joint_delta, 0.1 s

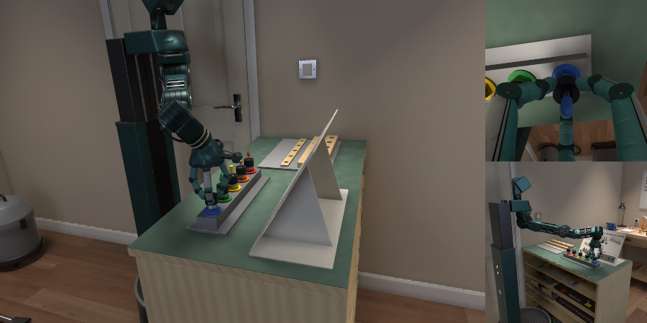R joints 55 74 27 40 -112 80, 460 -436 948, 0 0 -100, -56 -83 0, 28, tips 0 -22 152, 19 11 151, -20 11 151. Torso joints 590. Base. Camera 905 -1141 1332, -41 85 -33, 91 42 -7

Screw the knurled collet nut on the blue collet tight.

R504437644525509642485t500520490i475486485m525486485 B500500500
